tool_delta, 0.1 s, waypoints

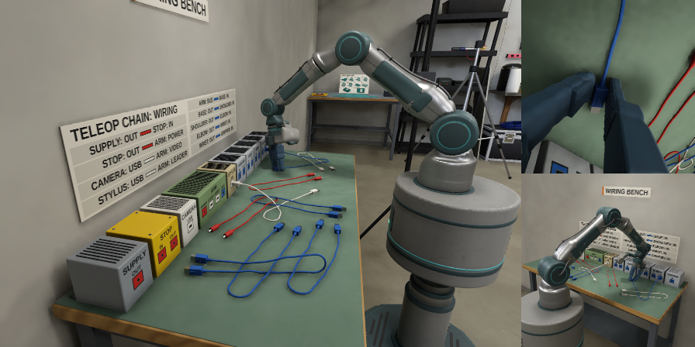R 80 407 1202, 13 96 -24, 43 -27 -86, 18. Base. Camera 1239, 0 34 94, 100 0 0

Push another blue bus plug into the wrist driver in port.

R500500502500500500482 B500500500
